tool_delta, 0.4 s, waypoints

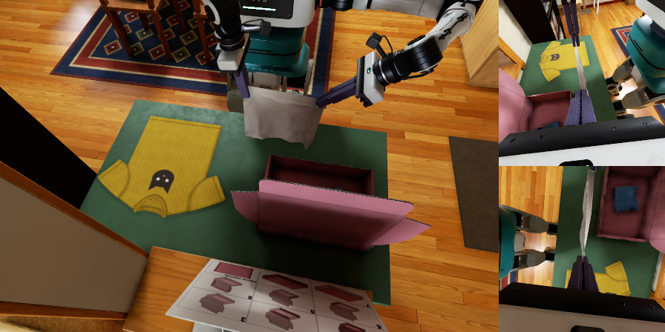R -41 623 592, 14 99 -3, -22 0 -97, 2. L 170 620 545, -69 71 15, 22 0 98, 2. Base. Camera 903, -4 87 49, 100 5 0

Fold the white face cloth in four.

R496468510500500500498 L492533508500500500498
